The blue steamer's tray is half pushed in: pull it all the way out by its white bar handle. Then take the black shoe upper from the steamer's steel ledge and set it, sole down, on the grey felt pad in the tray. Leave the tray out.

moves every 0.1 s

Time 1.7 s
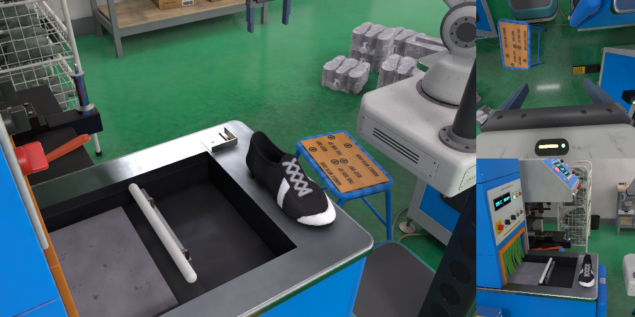C537 R523623568500600500414500448110e579508521

hold
R498500495
R496501488500500500495
R492503477
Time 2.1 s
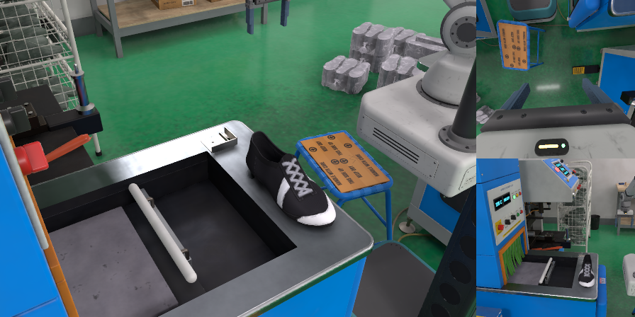C537 R521624565500600500414500448105e578508520

R487505465500500500496
R484506456
R482506451500500500496
R481506448
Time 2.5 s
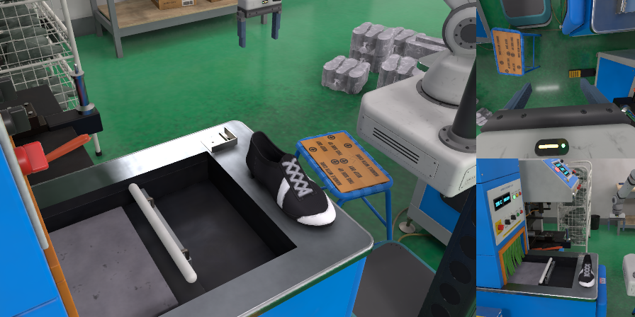C537 R514626546500600500414501448097e575507512

R480506447500500500496
R480506447
R480507448499500501496
R481507448
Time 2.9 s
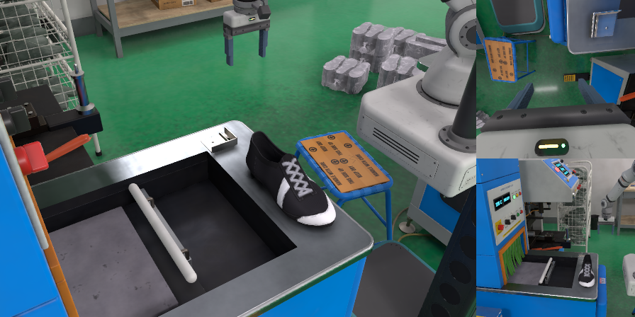C537 R505629523500600500414500448089e570507502

R481507447499500500496
R481506447
R480507448500499500496
R480507448
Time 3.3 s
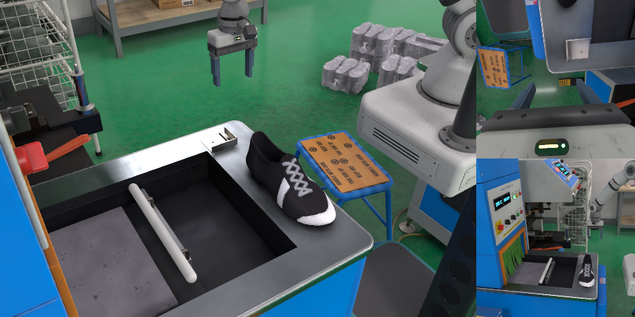C537 R496632501500600501415501448081e564509492

R481507447499500500496
R481506447
R481506448500500501496
R480507448
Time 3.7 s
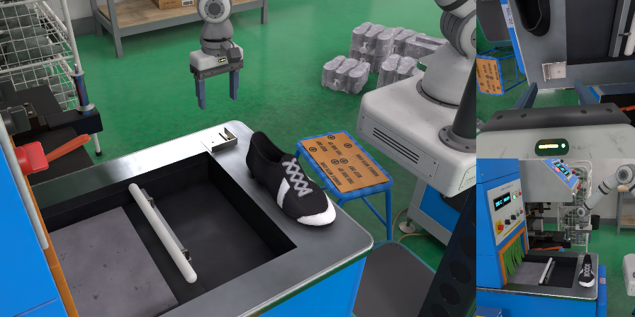C537 R488635478500600501415500448073e558514481

R480507448499500500496
R481507448
R481507448499500500495
R481507447
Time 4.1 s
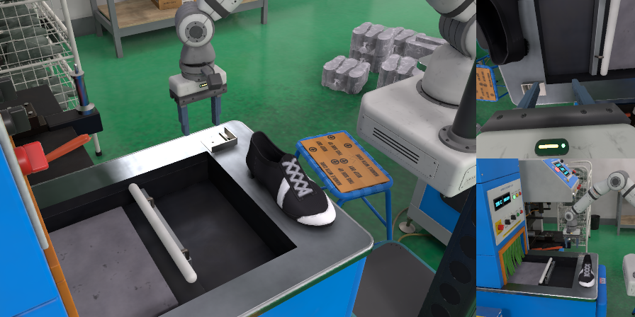C537 R480638458501600500415501448064e551521470

R480507447500500501495
R481509448
R481512449500499500497
R481515450
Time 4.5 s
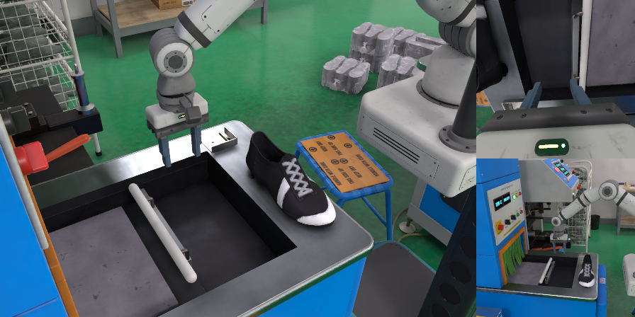C537 R470643433501600501415501447056e546532458

R481518451499500501497
R483520454
R485520459
R488518468
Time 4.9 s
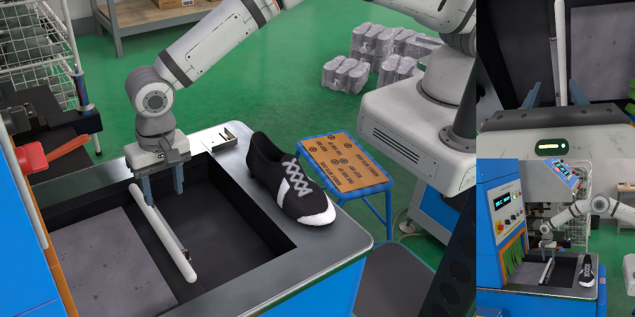C537 R463651414500600500415500448053e540548447

R492513477
R495507487
R498503495
hold
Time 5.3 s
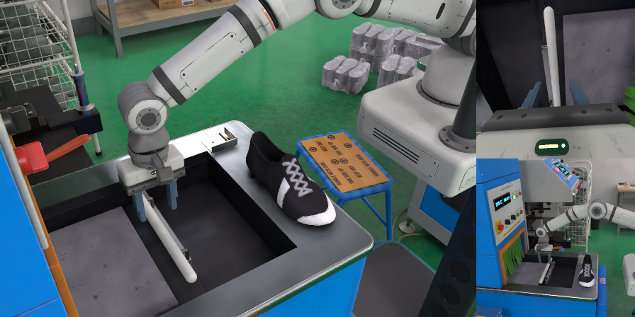C537 R461654410500600500415500448053e538556443

hold
R500500501500500500497
R499506502
R499513503
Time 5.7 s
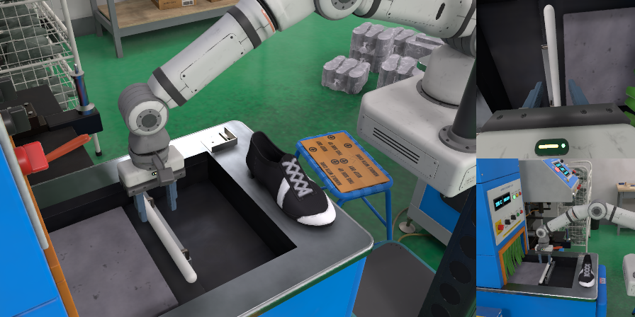C537 R461656410500600500415500448050e538556443

R498520504500500500496
R498524505500501500491
R499524505
R499521503500500500495
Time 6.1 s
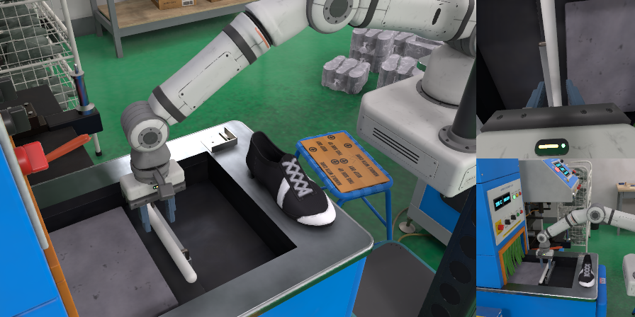C537 R460666412500600500414500448037e536562444

R500518501
R500514500
R500508500
hold
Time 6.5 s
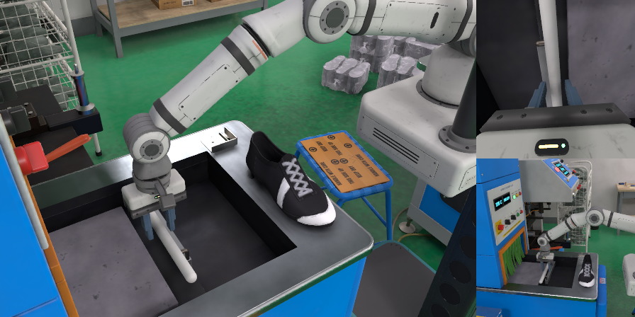C537 R460671412500600500415500448036e535567443

hold
R500500500500500500480
hold
hold
hold
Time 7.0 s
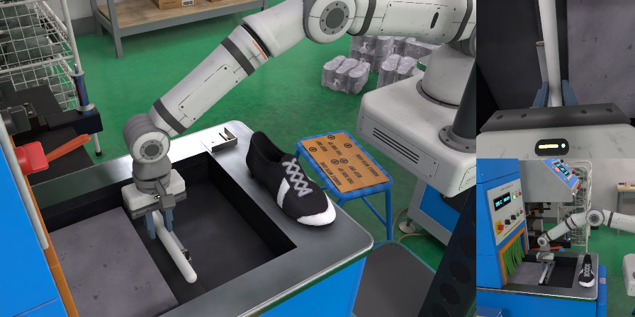C537 R460671412500600500415500448021e535567443

hold
hold
hold
R500499500500500500494
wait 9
R506498504500500499500
R513498509501500498500
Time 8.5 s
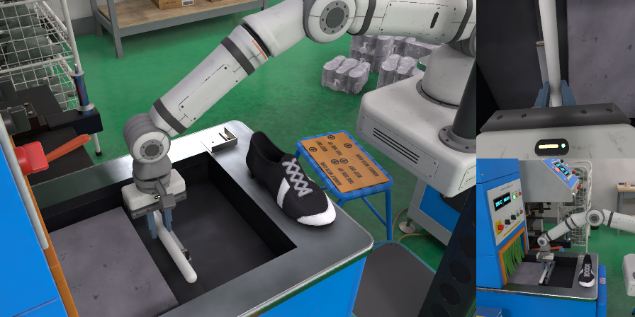C537 R461671412500600500415500448021e535566443

R524498515503500496500
R533498520504500494500
R538499524504500493500
R542499526505500492500
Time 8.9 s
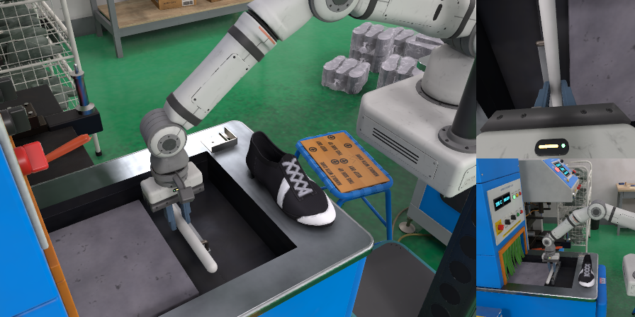C537 R472671419505600503415506448021e538556445

R544499528505500491500
R544499527505500491500
R540500525505500492500
R535500522504500493500
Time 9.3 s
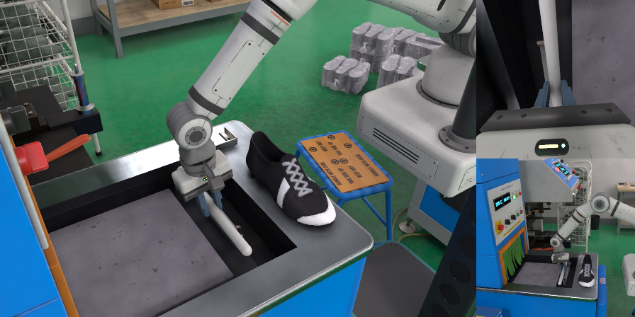C537 R486670428514599509416517449021e541547448

R527500517
R521500513502500497500
R515501509
R512501507
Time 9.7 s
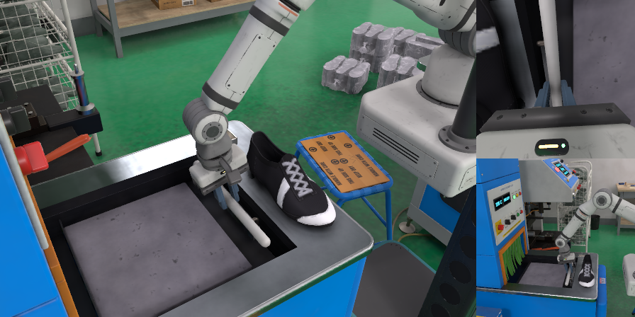C537 R496670434518598511416521449021e542542449

hold
R504501502
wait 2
R502500501501500499510
R500498500
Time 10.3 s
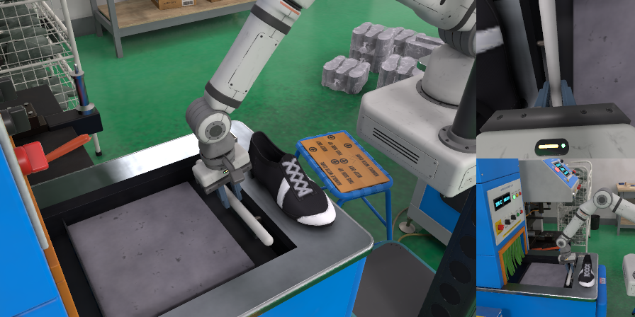C537 R497670434518598511416522449021e542542449

R499492499
R497484498500500499509
R496472497500500500500
R497462497499500501520
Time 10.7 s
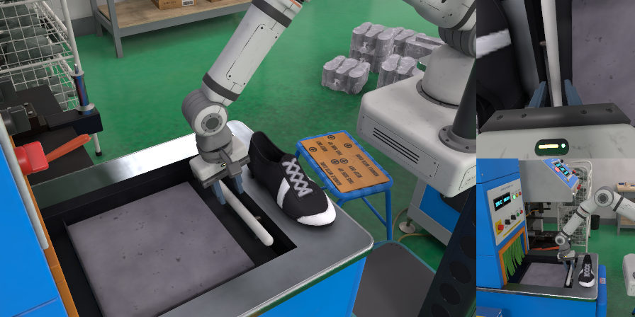C537 R496664434519597512417522450035e544538450

R500452498498500503500
R505447500497500505533
R514448501496500506500
R523454502496501506532
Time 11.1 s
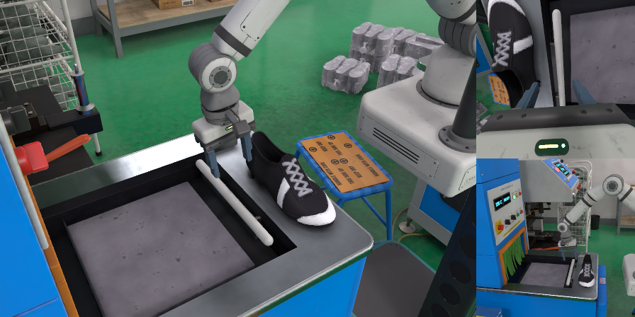C537 R498642433512599507415514449071e555522454

R536469504496501506500
R547484506497500506525
R549495506497500505500
R544500505497500504512
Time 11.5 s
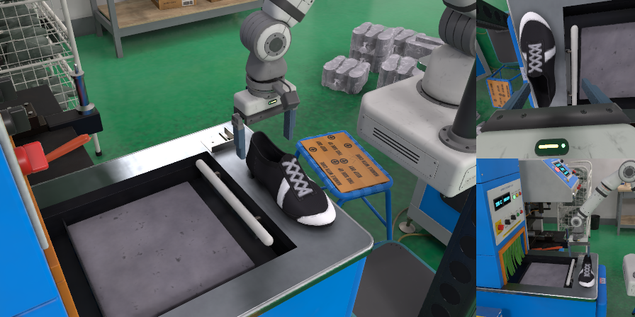C537 R516633435503600502414503449105e572506459

R533502504498500502500
R522501503499501501500
R511501502
R503501501500500500500
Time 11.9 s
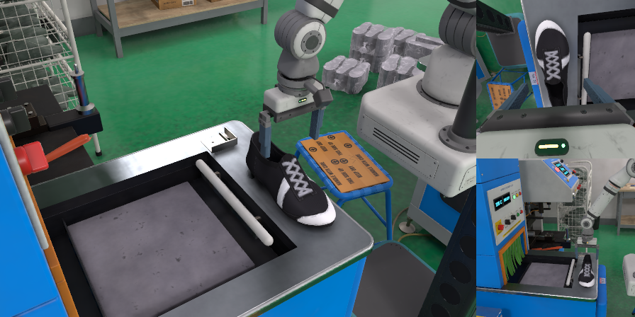C537 R527634436500600500414500450110e579502460

hold
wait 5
R500500500
hold
hold
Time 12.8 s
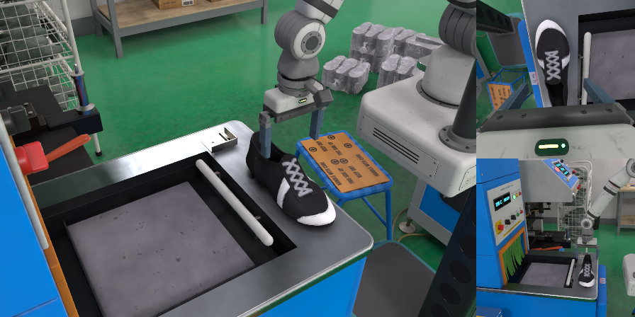C537 R527634436500600500414500449110e579502460

R500508501
R500518501500499500500
R500529502500498500500
R501535502500497500495
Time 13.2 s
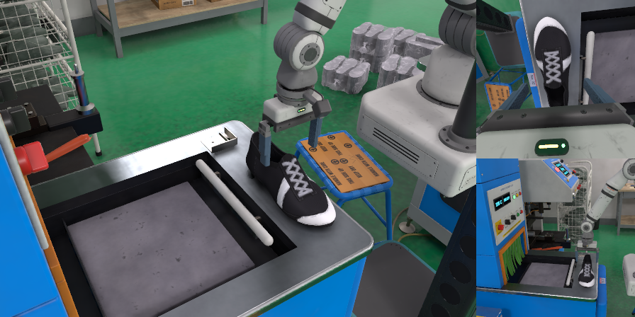C537 R527641437500600500415500448110e574505458

R501536502
R500532501500499500488
R500526501
R500519501
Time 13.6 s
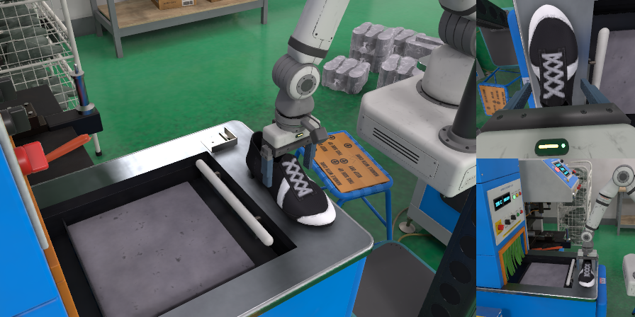C537 R527655437501600500416501446098e564513454

R500510500
R500503500
hold
R500500500500500500460
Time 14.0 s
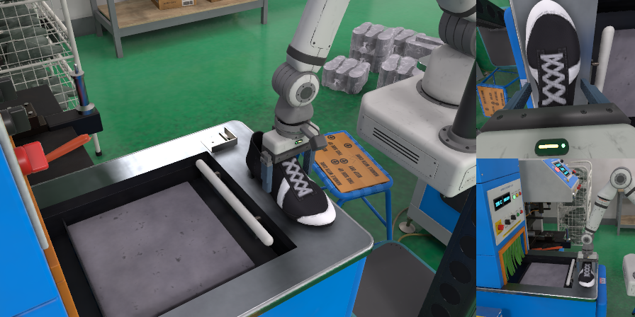C537 R527658438500600500416500446098e563515453

R500500500500500500460
R500500500500500500460
R501499500500500500460
R500500500500500500460
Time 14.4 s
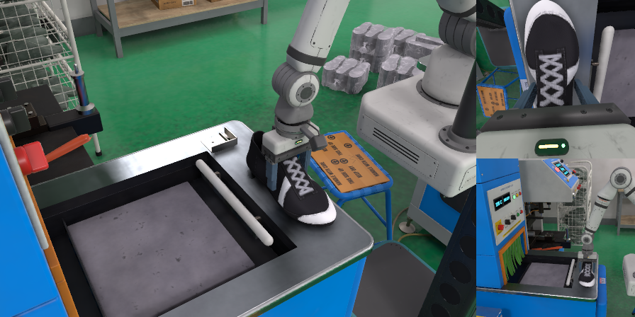C537 R527658438500600500416500446073e563515453

R500500500500500500490
R500500500500500500490
R500500500500500500490
R500500501500500500490
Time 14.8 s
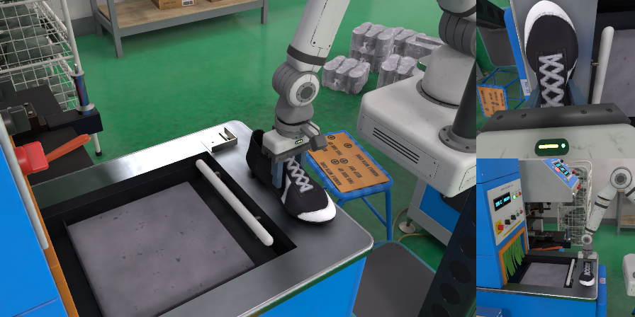C537 R527658437500600500416500446042e563515453

hold
R500501500500500500497
R500501500
hold
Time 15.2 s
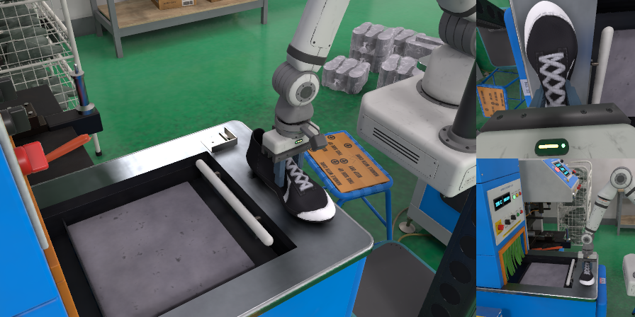C537 R527658438500600500416500446033e563515454

hold
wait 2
R500492500
R499484500
R495477498
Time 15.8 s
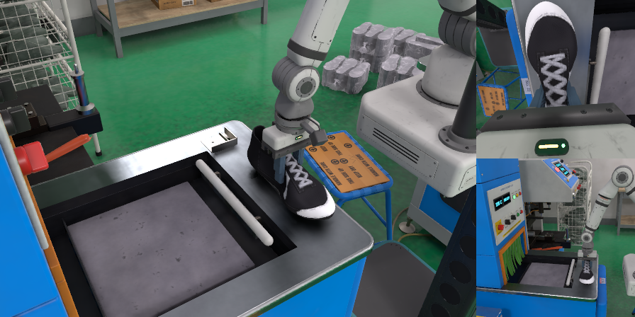C537 R527654437500600500416500446033e565513455

R489474496
R486478495
R487486495
R492494497
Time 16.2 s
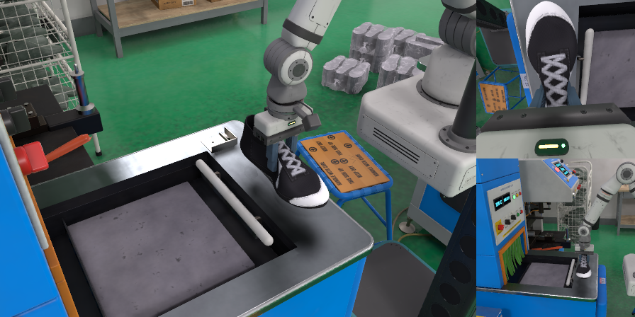C537 R522646436500600500416500446033e568509456

hold
hold
hold
hold
R493499498
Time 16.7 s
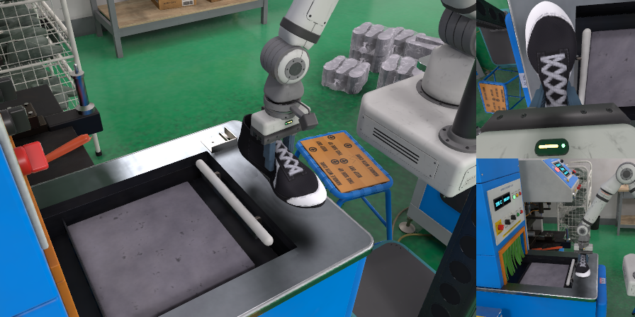C537 R521645435500600500416500446033e568510456

R484500494
R473501490
R464501487500501500500
R456500484
